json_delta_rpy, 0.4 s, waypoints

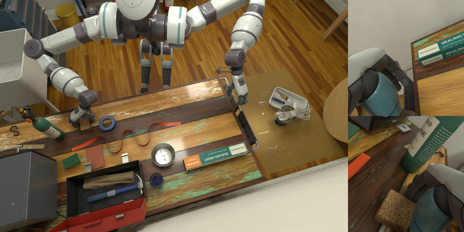R 563 -397 26, 0 -1 -100, 41 -91 1, 85, tips 21 5 153, 30 111 155, 6 111 154. L 395 566 222, 0 0 -100, -79 -61 0, 56, tips 21 -20 153, 30 -96 155, 6 -96 154. Base. Camera 1029 258 1192, -44 -4 -90, -10 100 0

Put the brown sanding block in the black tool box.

{"right": {"position": {"x": -0.3, "y": -0.2, "z": 0.5}, "rotation": {"roll": 0.3, "pitch": -0.1, "yaw": 0.6}, "grip": 0.56, "thumb": {"thumb_x": 0.0, "thumb_y": 10.4, "thumb_z": 0.0}, "index": {"index_x": 0.0, "index_y": -9.9, "index_z": 0.0}, "middle": {"middle_x": 0.0, "middle_y": -10.3, "middle_z": 0.0}}, "left": {"position": {"x": 0.1, "y": -0.2, "z": -0.1}, "rotation": {"roll": -0.2, "pitch": 0.3, "yaw": 0.0}, "grip": 0.48, "thumb": {"thumb_x": 0.0, "thumb_y": -0.1, "thumb_z": 0.0}, "index": {"index_x": -0.1, "index_y": 0.0, "index_z": 0.0}}, "base": {"forward": 0.8, "left": -0.4, "turn_left": 0.0}}
